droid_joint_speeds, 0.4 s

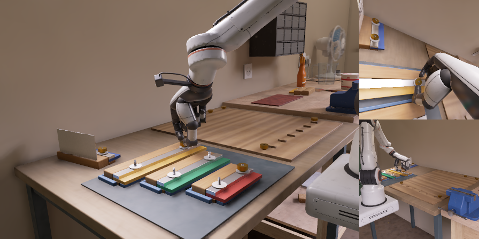R joints -44 6 119 -64 62 86, 520 249 41, -1 -1 -100, 86 -50 0, 17, tips 23 40 154, 24 94 156, 9 63 98, -14 59 86, -31 57 77. Torso joints 435. Camera -38 858 317, 67 -71 -24, -73 -68 -4

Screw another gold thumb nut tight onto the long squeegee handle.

[0.09, -0.18, -0.13, 0.07, 0.22, -0.36, 0.87, 0.001, -0.004, 0.002, -0.003, 0.006, 0.000, 0.001, -0.003, 0.011, 0.000, 0.001, 0.003, 0.001, 0.000, 0.003, 0.000]
